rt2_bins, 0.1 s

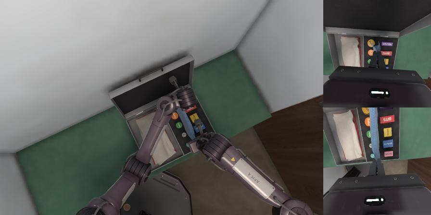R 483 11 1009, 11 14 -98, 76 -65 0, 2. L 606 156 1008, 11 13 -99, 76 -64 0, 2. Base. Camera 366 129 2110, 16 7 -98, 43 -90 0

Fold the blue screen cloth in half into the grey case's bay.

0 128 128 128 128 128 128 251 128 128 128 128 128 128 249 113 139 129
